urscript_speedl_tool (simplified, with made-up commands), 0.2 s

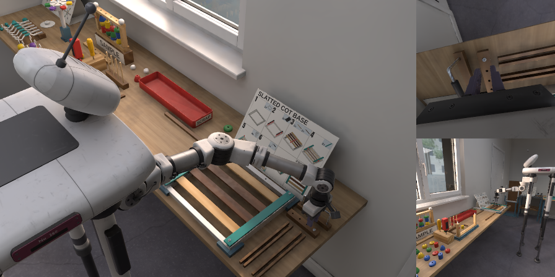R 387 1246 900, 1 100 0, -74 0 -67, 22. Base. Camera 1310, 0 68 73, 100 0 0

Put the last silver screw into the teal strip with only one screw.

speedl(in_tool([0.031, 0.001, 0.038, 0.00, 0.00, 0.00]), a=5)
rq_move(205)
set_base([0.000, 0.000, 0.00])
